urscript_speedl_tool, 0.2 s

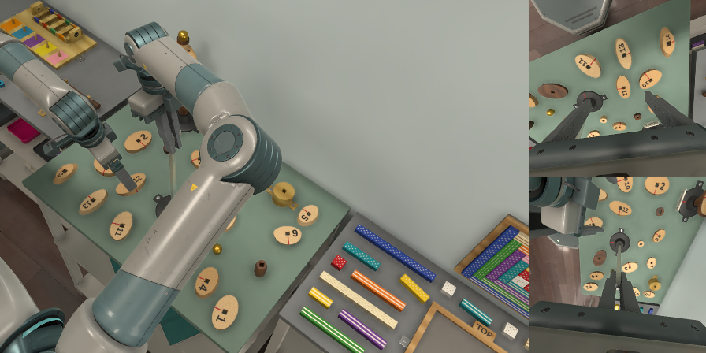R -93 907 712, 17 98 -13, 60 0 80, 9. L -239 1061 743, 20 96 17, -66 0 75, 118. Base. Camera 1199, 10 81 58, 99 -13 0

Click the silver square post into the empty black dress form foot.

speedl(in_tool([-0.001, -0.007, 0.015, -0.01, -0.02, 0.01]), a=5) # right
rq_move(255) # right
speedl(in_tool([0.000, 0.000, 0.000, 0.00, 0.00, 0.00]), a=5) # left
rq_move(20) # left
set_base([0.000, 0.000, 0.00])
